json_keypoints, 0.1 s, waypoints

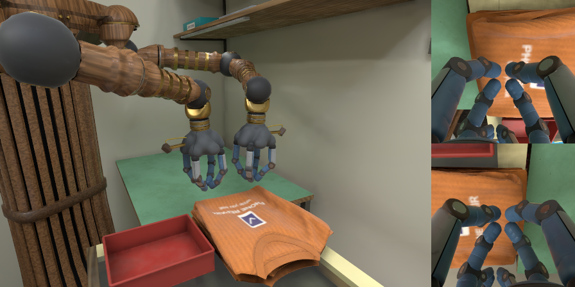R 550 96 1019, 4 6 -100, -17 98 5, 15, tips 0 -18 176, 17 0 176, 0 16 176, -17 0 176. L 655 215 1019, -4 -5 -100, 98 17 -4, 16, tips 0 18 177, 17 0 177, 0 -18 176, -18 0 176. Base. Camera 970 -569 1377, -48 83 -28, 87 49 -3
{"right": {"points": [545.1, 89.0, 1138.5, 553.0, 78.5, 1018.0, 547.1, 112.9, 1019.6], "thumb": [0.0, -18.1, 176.5], "index": [17.2, 0.0, 175.6], "middle": [0.0, 16.5, 175.7], "ring": [-17.2, 0.0, 175.6]}, "left": {"points": [659.3, 220.5, 1138.9, 672.7, 217.7, 1018.3, 637.1, 211.4, 1019.9], "thumb": [0.0, 17.8, 176.9], "index": [17.2, 0.1, 176.6], "middle": [-0.3, -18.0, 176.3], "ring": [-18.2, 0.1, 176.2]}, "base": [0.0, 0.0, 0.000]}

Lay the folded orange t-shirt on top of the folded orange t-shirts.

{"right": {"points": [546.7, 92.4, 1124.0, 553.3, 84.3, 1003.7, 548.6, 111.4, 1004.7], "thumb": [0.0, -16.8, 176.4], "index": [14.1, 0.0, 174.8], "middle": [0.0, 13.4, 174.9], "ring": [-14.2, 0.0, 174.7]}, "left": {"points": [659.1, 215.8, 1123.4, 665.0, 211.9, 1003.2, 645.3, 208.2, 1004.0], "thumb": [0.0, 12.3, 174.8], "index": [9.2, 0.1, 172.5], "middle": [-0.3, -11.0, 172.8], "ring": [-10.7, 0.1, 172.8]}, "base": [-0.1, -0.2, 0.001]}
